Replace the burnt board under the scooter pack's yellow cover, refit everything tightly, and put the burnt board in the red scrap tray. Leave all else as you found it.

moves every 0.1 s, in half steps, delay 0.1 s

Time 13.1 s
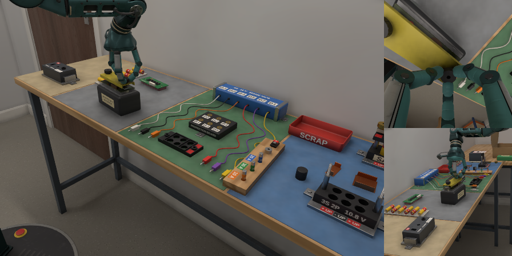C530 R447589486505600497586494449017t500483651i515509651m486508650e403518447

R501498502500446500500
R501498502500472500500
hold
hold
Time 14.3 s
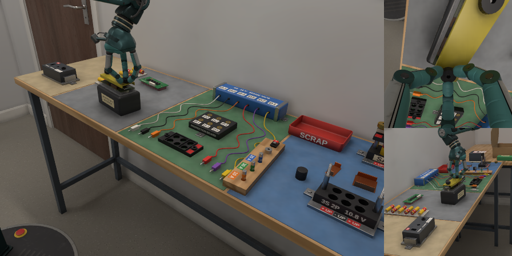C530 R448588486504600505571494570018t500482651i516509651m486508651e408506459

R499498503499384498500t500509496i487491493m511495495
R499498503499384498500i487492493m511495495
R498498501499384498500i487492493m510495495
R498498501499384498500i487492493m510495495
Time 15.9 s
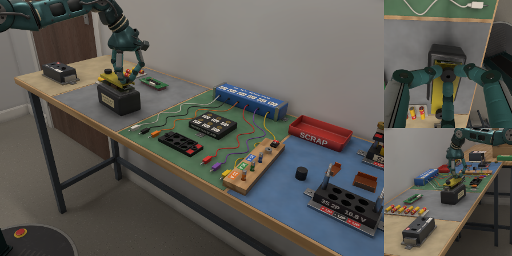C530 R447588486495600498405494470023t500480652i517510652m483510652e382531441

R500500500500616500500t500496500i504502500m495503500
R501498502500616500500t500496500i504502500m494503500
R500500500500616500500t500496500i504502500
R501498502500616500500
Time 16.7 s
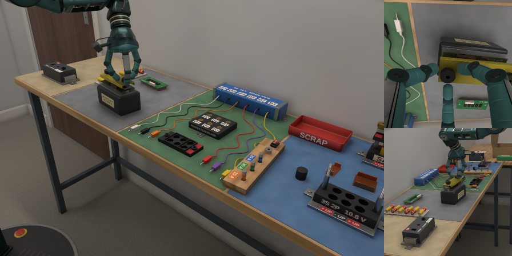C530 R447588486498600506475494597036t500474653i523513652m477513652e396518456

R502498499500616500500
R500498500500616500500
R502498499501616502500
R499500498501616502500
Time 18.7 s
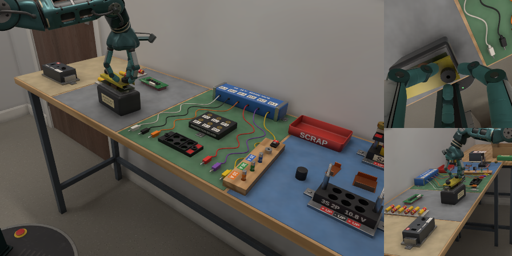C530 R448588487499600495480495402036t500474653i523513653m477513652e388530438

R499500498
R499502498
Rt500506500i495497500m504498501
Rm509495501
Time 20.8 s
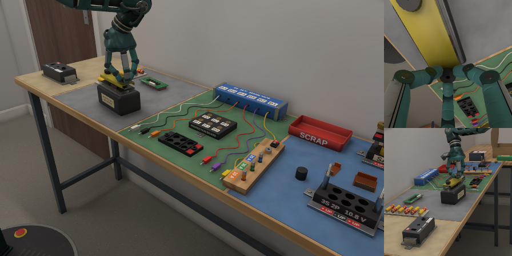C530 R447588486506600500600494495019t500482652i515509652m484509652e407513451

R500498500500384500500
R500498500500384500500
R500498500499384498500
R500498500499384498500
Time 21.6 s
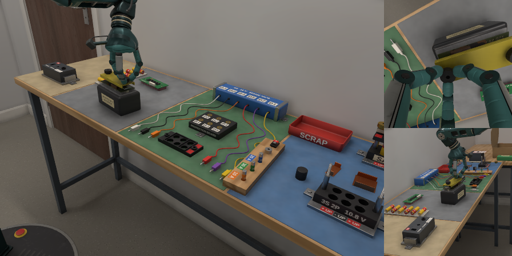C530 R448588486499600506498494600019t500482652i516509652m484509652e400513459

R500498500499386498500
R500498500500386500500
R500498500500384500500
R500498500500384500500
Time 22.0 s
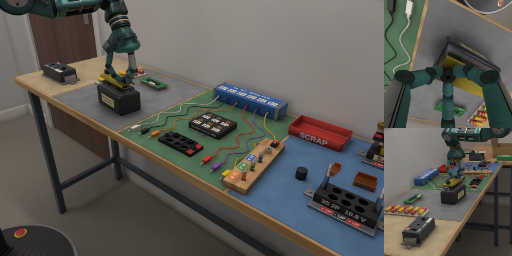C530 R447588486496600504426494567019t500482652i516509652m484509652e390524452

R500498500502384499500
R500498500502384499500
R500498500502384499500
R500498500501408497500t500505497i494497497m506496497
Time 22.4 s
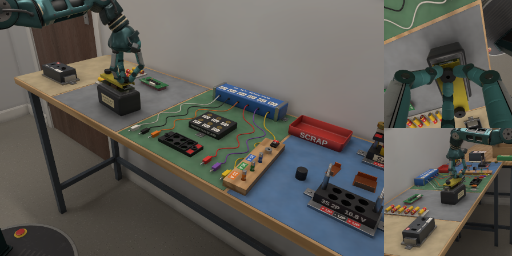C530 R447588486494600500401494492019t500482652i516509652m484509652e383530444

R500498500501448497500t500501500i499500500m501500500
R500498500500506500500t500499500i501500500m499500500
R502500499499564503500t500498500i501501500m499501500
R499500498499602503500t500498499i502501499m498501499
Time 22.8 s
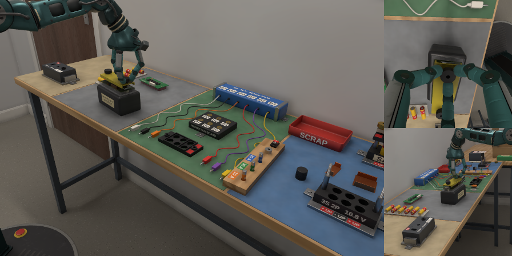C530 R447588486496600498407495464022t500481652i517510652m483510653e382532440

R499502498500614500500t500497500i502501500
R500500500499616498500t500494500i505503500m495503500
R500500500500616500500
R500498500500616500500
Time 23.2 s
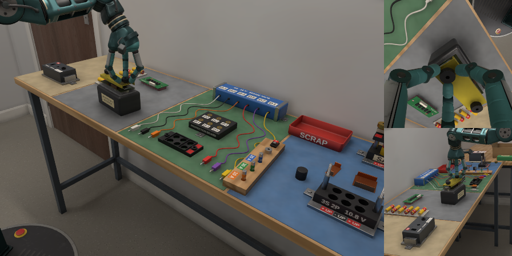C530 R447588486495600503412495547031t500476652i520512652m480512652e385528447

R500500500498616501500
R500500500498616501500
R502500499498616501500
R502500499500616500500
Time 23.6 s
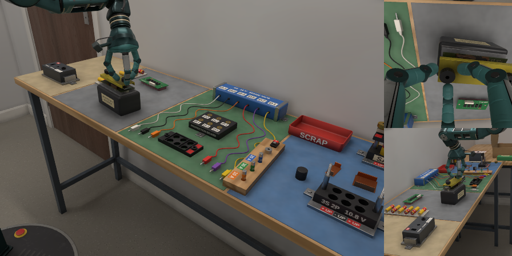C530 R447588486499600505475495597035t500473652i522513652m478513652e394520456

R500498500500616500500
R499498498500616500500
R500498500500616500500
R502500499501616502500
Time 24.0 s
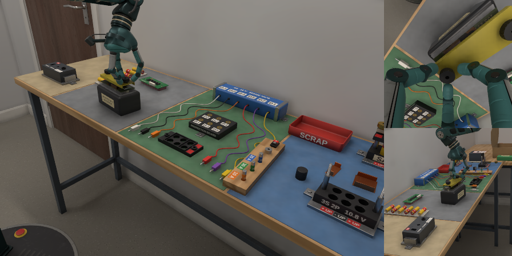C530 R447588486503600504553494584036t500473652i523513652m478513652e405508460

R502500499501618502500
R502500499500616500500
R499500498500616500500
R499498498500616500500
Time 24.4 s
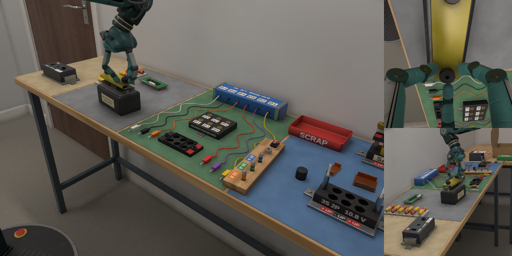C530 R448588487506600500598494518036t500473652i523513652m478513652e410506456

R499500498503616501500
R500500500503616501500
R500502500501616502500
R498500501500616500500
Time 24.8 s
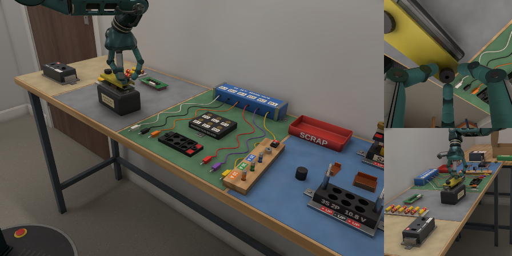C530 R448588486505600497580495441036t500473652i523513652m478513652e404517447

R499500498500616500500
R499500498500616500500
R499500498500616500500
R498500501502592499500
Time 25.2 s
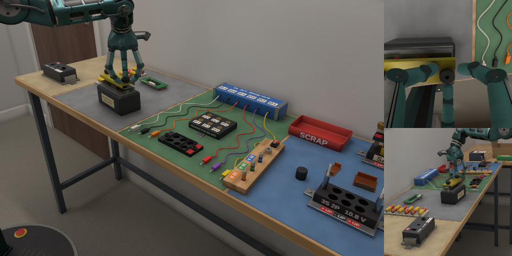C530 R448588486500600494511494401036t500473652i523513652m478513652e393527440

R498500501502548499500
hold
hold
hold
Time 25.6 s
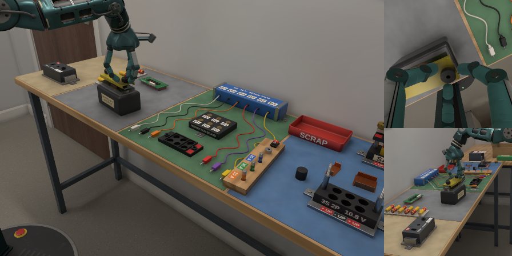C530 R447588487499600495480495402036t500473652i523513652m478513652e388530438

hold
hold
R499502498
R499502498
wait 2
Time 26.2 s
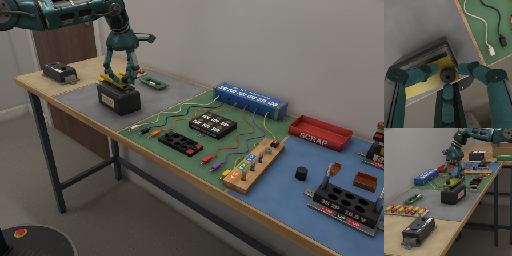C530 R447588486499600495480495402036t500473652i523513652m478513652e388530438

R500498500
Rt500502500i499499500m502499500
Rt500507500i494496500m504498500
Rt500510500i492495500
Rt500504500i497498500m504498500
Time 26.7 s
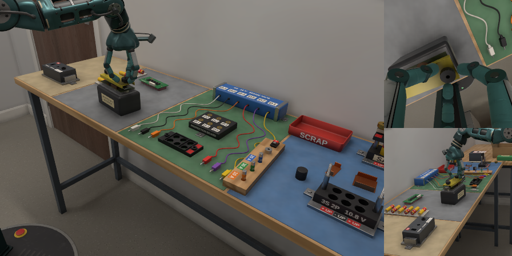C530 R447588486499600495480495402032t500476652i521512652m479512652e388530438

Rt500504500i496498500m504498500
R500500500t500499500i501500500m504498500
Rt500502499i498499499m502499499
Rt500505498i494496497m505497497
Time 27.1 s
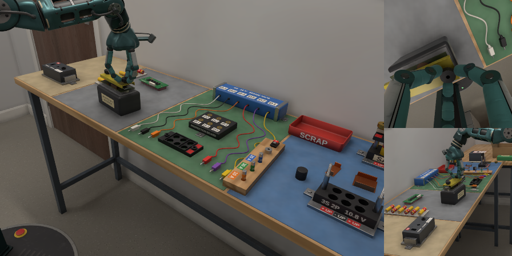C530 R447588486499600495480495402023t500480652i518510652m484510653e388530438

Rt500506497i492495496m506497496
Rt500507497i491495496m507496496
R500500500500492500500t500507497
R500498500500456500500
R499498498498414501500
R500500500500390500500
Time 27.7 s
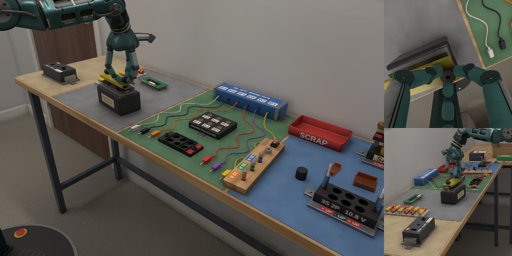C530 R447588486500600495492495400020t500482652i516509652m484509651e389529439

R500498500500384500500t500507497i491494496m507496497
R499498498500384500500t500508497i489494495m509495496
R499498498500384500500t500509496i488493494m510494495
R499498498499384503500t500510496
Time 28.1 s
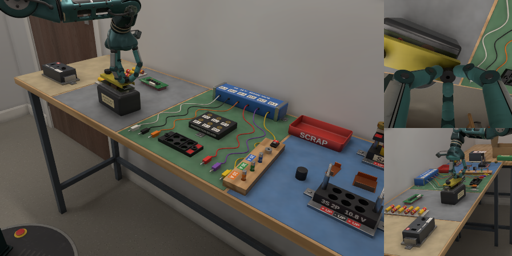C530 R447588486504600496565494424020t500482652i516509652m485509651e399522443

R500498500498384501500m510494495
R500498500500384500500
R499498498500384500500
R499498498500386500500
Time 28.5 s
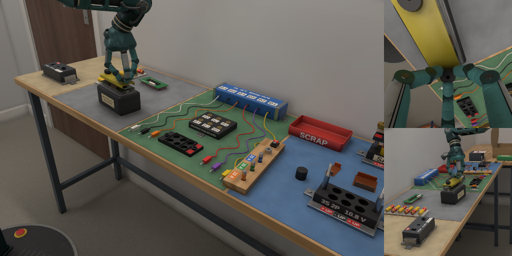C530 R447588486506600500600494496019t500482652i516509652m485509651e408511452

R500498500498386501500
R502498499498384501500i488492493
R502498499500384500500
R500500500501384497500
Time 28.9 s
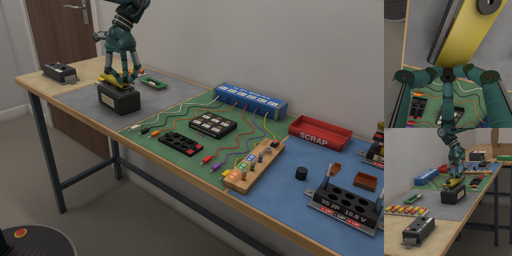C530 R447588486503600504572495570019t500482652i516509652m485509651e409504460

R500498500501384497500
R500498500499384498500
R502500499500384500500
R502500499500384500500
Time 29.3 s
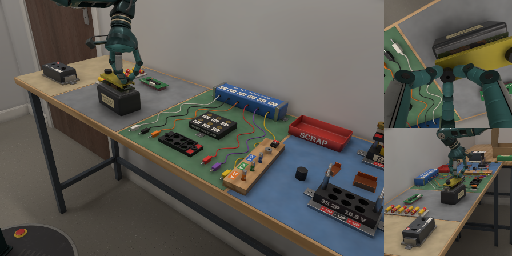C530 R447588486500600506498494600019t500482652i516509652m485509652e399515458

R500498500499384498500
R500500500499384498500
R500500500500386500500
R500500500500386500500
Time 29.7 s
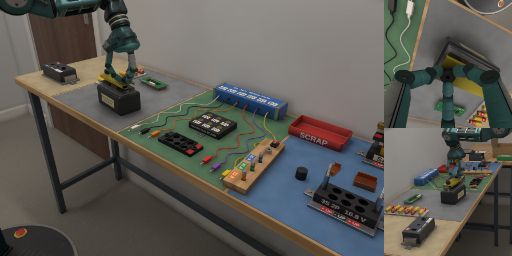C530 R447588486496600503426495567019t500482652i516509652m485509651e389525451

R500500500502384499500
R500498500502384499500
R500498500502392499500t500507496i491494495m508495496
R500500500500428500500t500503499i497498499m503498499
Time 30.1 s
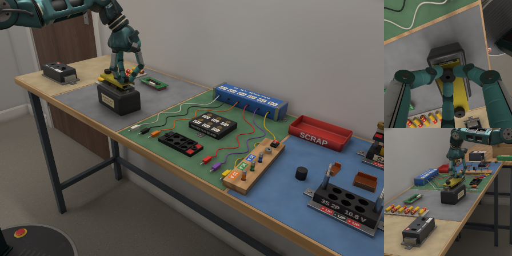C530 R447588486494600500401494492019t500482652i516509652m485509652e383531443

R500500500500474500500t500499500i501500500m499500500
R500500500500536500500t500499500i501501500m499501500
R499500498500584500500t500498500i501501500m498501500
R499500498500610500500t500498500i502501500
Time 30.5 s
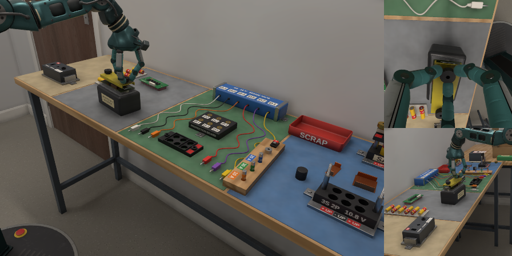C530 R447588486495600499405495470023t500480652i517510652m483510652e382532441

R500500500500616500500t500494500i504503500m496503500
R500500500500618500500t500494500
R502500499498618501500t500496500i504502500m496502500
R500500500498616501500
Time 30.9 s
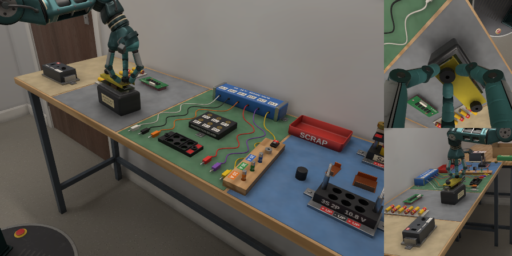C530 R447588486495600503412494547031t500475652i520512652m480512652e386528448

R501498502500616500500
R501500502500616500500
R500500500498616501500
R499498498498616501500
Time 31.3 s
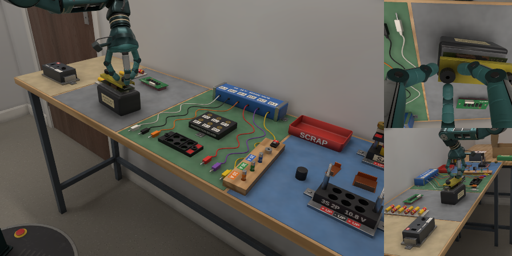C530 R447588486499600506475494597035t500474652i523513652m478513652e395518456

R502498499500616500500
R502500499500616500500
R502500499500616500500
R499498498500616500500
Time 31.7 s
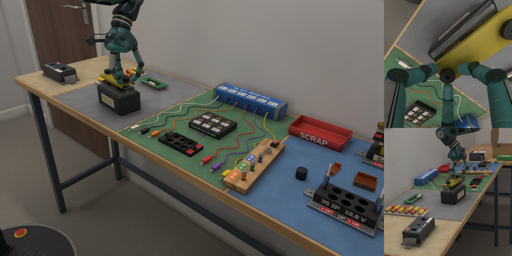C530 R447588487503600505553494584035t500474652i523513652m478513652e406507460

R499498498500616500500
R499500498501616502500
R500500500501616502500
R500500500501616502500
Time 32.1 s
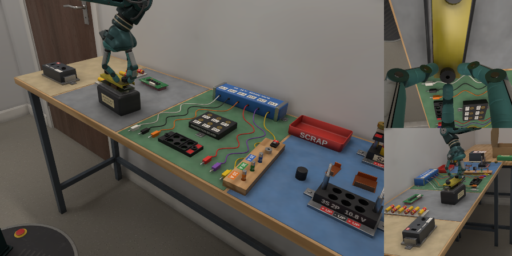C530 R447588486506600501598494518035t500474652i523513652m478513652e409508455

R500500500500616500500
R499500498502616499500
R499502498502616499500
R499502498500616500500
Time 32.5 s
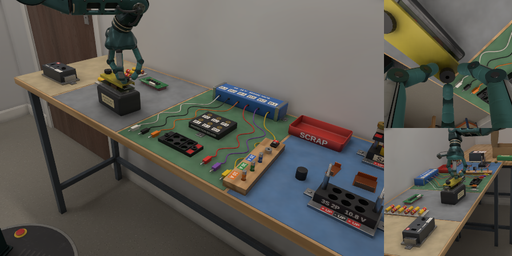C530 R448588486504600497580494441035t500474652i523513652m478513652e402519446

R500500500500616500500
R500500500500616500500
R498500501502608499500
R498500501502570499500
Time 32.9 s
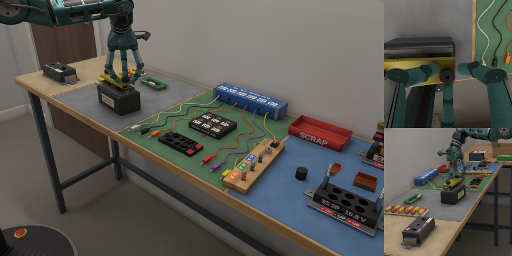C530 R448588486500600494511494401035t500474652i523513652m478513652e392528440

R498500501502528499500
hold
hold
R499502498498500501500
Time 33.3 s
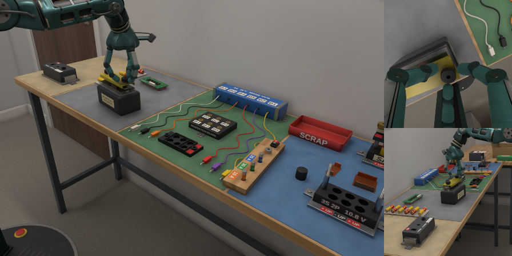C530 R447588487499600495480495402035t500474652i523513652m478513652e388530438

Rt500503500i498499500m502499500
Rt500508500i493496500m506496500
Rt500501500i498499500m501499500
R502500499t500505498i494496498m506496498
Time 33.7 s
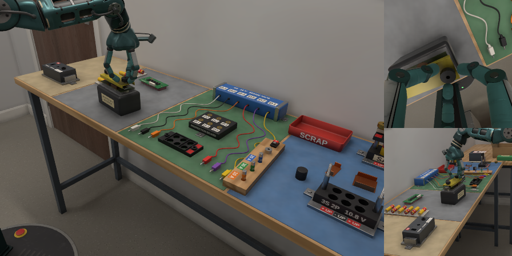C530 R447588486499600495480495402033t500475652i522513652m478512652e388530438

Rt500504500i498499500m503499500
Rt500504501i497498501
Rt500497501i498499501m498501501
Rt500501499i499499499m501499499
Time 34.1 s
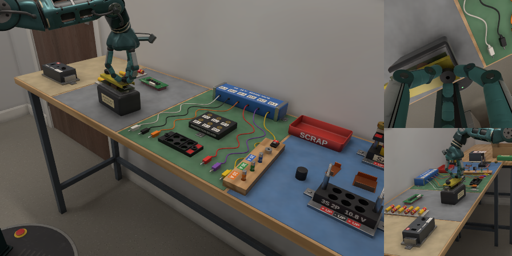C530 R448588486499600495480495402023t500480653i517510652m483510652e388530438

Rt500506497i494497497m507496497
Rt500509496i492495495m510494495
R500500500500492500500t500507498i493496497m507496497
R499500498500454500500t500507497i492496496m508495496
R499498498500412500500
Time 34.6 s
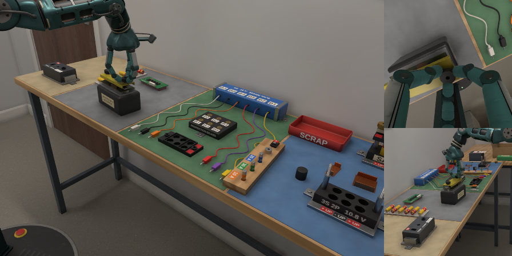C530 R448588486499600495482495402020t500481652i515509651m484509651e388530438

R499500498500390500500t500508497i492495496
R499500498501384502500t500509496i490494495m510495495
R499498498499384503500t500510496m511494495
R499498498498384501500i489493494m512494494
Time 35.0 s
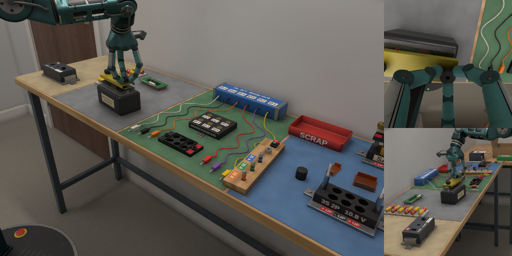C530 R448588486503600495539494408020t500481652i515509651m484509651e397524442

R499498498500384500500
R499498498500384500500
R501498497500386500500
R501498497498386501500
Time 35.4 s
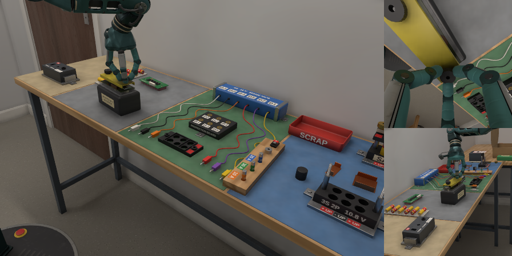C530 R447588486505600499597494476019t500481652i515509651m485509651e406514450

R501498497498384501500
R502498499500384500500
R502498499500384500500
R502498499500384500500
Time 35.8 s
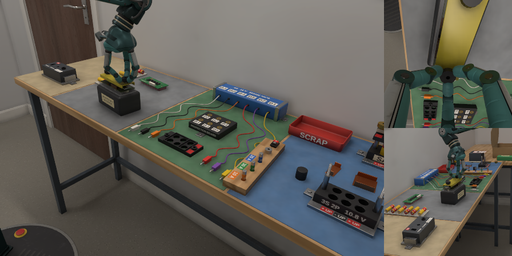C530 R447588486504600503584495554019t500481652i515509651m485509651e410504459

R502500499500384500500
R502500499499384498500
R502498499499384498500
R502498499499386498500
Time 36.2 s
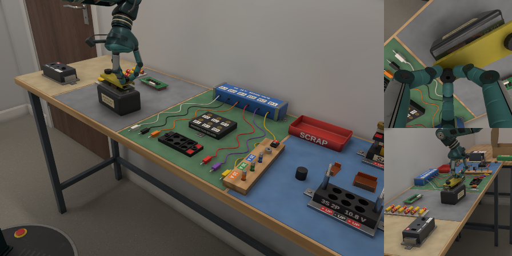C530 R447588486500600505518495598019t500481652i515509651m485509651e402511459

R502500499500386500500
R500500500500384500500
R500498500500384500500t500510495m512495494
R500498500500384500500m512495494
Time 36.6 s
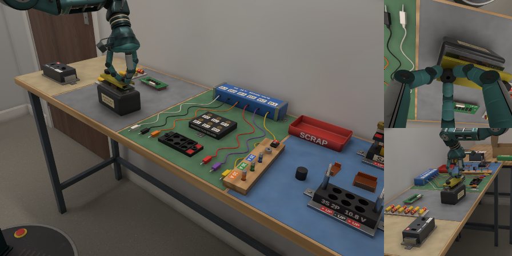C530 R447588486496600504441495581019t500482652i515509651m485509651e391522453

R500500500502384499500m512495494
R500500500502384499500m512495494
R500498500502384499500m512495494
R500498500500392500500t500508497i491495496m509496496
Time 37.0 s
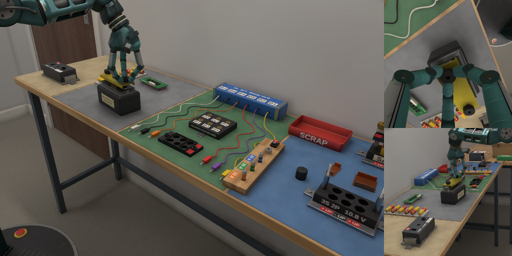C530 R447588486495600500401495512019t500482652i515509651m485509651e384530445

R500498500500428500500t500503499i497498499m503499499
R500500500500474500500t500499500i501500500m499500500
R499500498500536500500t500499500i501501500
R499500498500586500500t500498500i501501500m499501500
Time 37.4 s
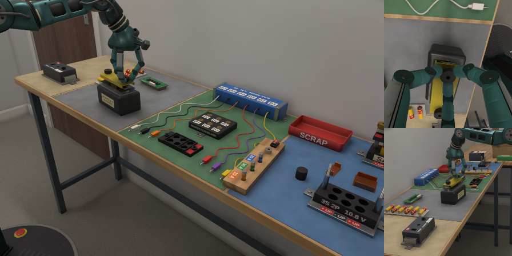C530 R448588486495600498408495461021t500481652i516509652m483510652e382532440

R500500500500612500500t500498500i502501500m498501500
R500500500499616498500t500495500i504502500m496503500
R502500499499616498500i505503500m495503500
R502500499500616500500
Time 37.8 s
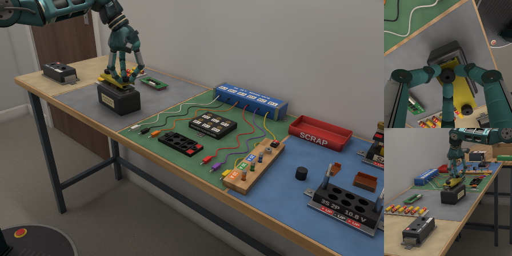C530 R447588486495600501404495528027t500478652i518511652m481511652e384529446

R501500502500616500500t500498500
R499500503498616501500
R500498500498616501500
R502498499500616500500
